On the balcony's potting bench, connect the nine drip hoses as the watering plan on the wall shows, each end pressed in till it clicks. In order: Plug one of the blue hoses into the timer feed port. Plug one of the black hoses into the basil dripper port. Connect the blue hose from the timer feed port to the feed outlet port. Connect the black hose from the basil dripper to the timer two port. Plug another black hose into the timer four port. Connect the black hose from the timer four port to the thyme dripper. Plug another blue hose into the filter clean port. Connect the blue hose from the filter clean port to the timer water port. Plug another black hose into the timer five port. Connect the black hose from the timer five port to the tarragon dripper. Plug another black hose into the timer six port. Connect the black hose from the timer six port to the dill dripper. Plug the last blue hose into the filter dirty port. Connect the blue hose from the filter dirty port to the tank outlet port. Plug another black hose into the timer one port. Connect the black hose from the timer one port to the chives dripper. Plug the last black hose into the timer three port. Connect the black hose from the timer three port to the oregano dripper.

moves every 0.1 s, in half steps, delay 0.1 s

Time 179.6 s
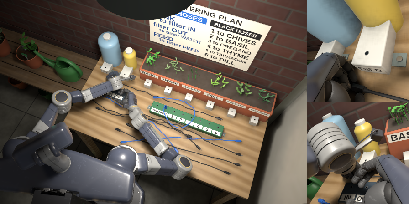C564 R448846424421548537540496591028t515525624i523568625m506568625r490540566l478539560e527828320 L440876461500600500531500405012t517472606i518434607m506457575r490460566l478460560e385801394

Lt500495500i500504501
Li500504501
Lt500497500i500504500
Li500505500
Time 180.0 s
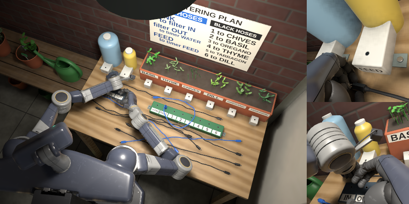C564 R448846424421548537540496591028t515525624i523568625m506568625r490540566l478539560e527828320 L440876461500600500531500405007t517468606i518437608m506457575r490460566l478460560e385801394

L499502496t500503500i500501500
Lt500500499i500502499m500500498r500500498l501500499
Lt500499499m500500497r500500497l501500497
Lt501497499i501504499m500500497
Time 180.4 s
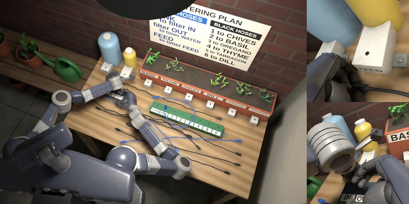C564 R448846424421548537540496591028t515525624i523568625m506568625r490540566l478539560e527828320 L440876461500600500531500405006t517469606i518439607m506457573r490460565l479460559e385801394

Lt501497499m500500497r500500497l500500497
Lm500500497r500500497
Lt500497499m500500497l500500498
Li500503500m500500497r500500497l500499498
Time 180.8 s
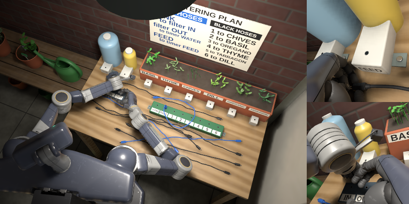C564 R448846424421548537540496591028t515525624i523568625m506568625r490540566l478539560e527828320 L440876461500600500531500405003t518467605i519441606m506457569r490460561l479460555e385801394

L499498496500500498500t500497499m500500497l500499498
R494500499 L497484493501502496500t500495498i500505498m500500497r500499498l500499498
R488502502 L492470489501504492500i501506498m500500497r500499498l500499498
R485504504 L487464480503508480500t500494498i501506498l500499498e429476526
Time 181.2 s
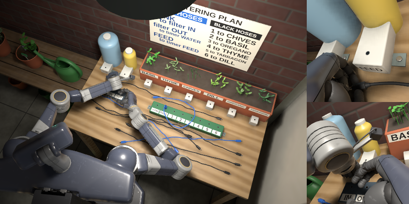C564 R447846424420548537540496591028t515525624i523568625m506568625r490540566l478539560e527828320 L440874460502600500530500405002t517466605i518442607m506456566r490459559l478459553e383801395

R485504504 L482470469502512472500t501494498m500499498r500499498l500499498
R485502504 L479474462501514468500i501506497
R486502502 L478478456501514468500t497498499m500499499r499499499
R486502502 L480480459503514468500i502508496r499499499
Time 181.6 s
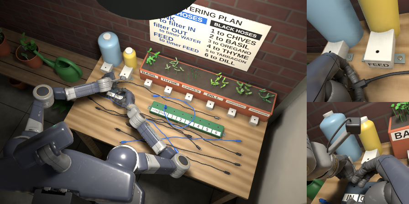C564 R444847426420548537540496591028t515525624i523568625m506568625r490540566l478539560e525831322 L438868454522597501522496402000t519464605i518441608m506456563r490458557l478458551e363797399

R487502504 L485486465503514468500
R489504506498500500500 L486492470503512470500t500494498r500499499e427514485
R489504506 L486494472502512472500
R487504504 L486496470502512472500
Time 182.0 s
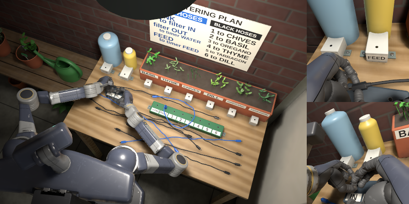C564 R442848427421548537540497592028t515525624i523568625m506568625r490540566l478539560e523833324 L435865447544590501511495401001t517465606i519443607m506455563r490457556l478458551e344799396

R488502502 L487496468502512472500
R488502502 L486494470504512472500
R487502504 L484496469504512472500
R487502504 L486498470502512472500
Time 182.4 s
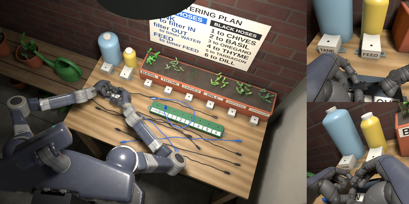C564 R439849428421548537540497592028t515525624i523568625m506568625r490540566l478539560e521835326 L433863440562578498501497400001t517465606i519443607m506455563r490457556l478458551e331807390

R487504504 L486496472502512474500
R489504504 L488496474502510476500
R491502503 L491496478503508480500
R494500501 L496498487502506488500
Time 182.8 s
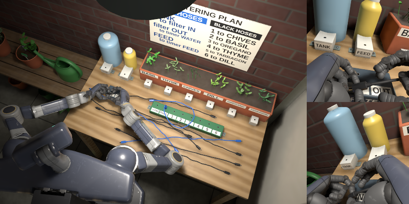C564 R437850429421549537540497592028t515525624i523568625m506568625r490540566l478539560e518837328 L431862434575565494493499400001t517465606i519443607m506455563r490457556l478458551e321814381

hold
hold
L500500498
hold
